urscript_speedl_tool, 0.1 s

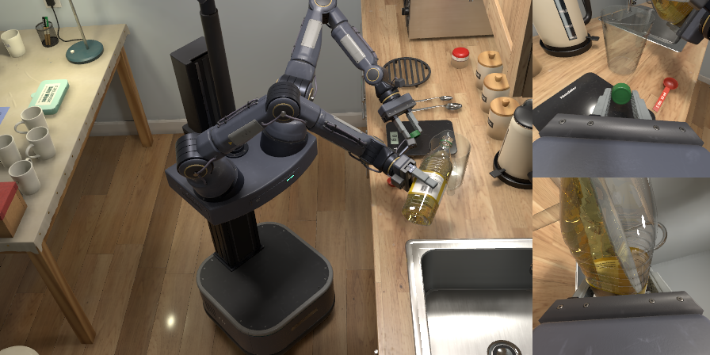R 313 1335 1240, 67 9 -74, -13 -96 -24, 79. L 313 1404 1568, 43 50 -76, -87 0 -49, 36. Camera 1479, -8 70 71, 99 11 0

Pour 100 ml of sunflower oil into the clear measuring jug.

speedl(in_tool([-0.002, 0.042, 0.005, -0.04, -0.02, -0.27]), a=5) # right
rq_move(84) # right
speedl(in_tool([0.000, 0.000, 0.000, 0.00, 0.00, 0.00]), a=5) # left
rq_move(186) # left
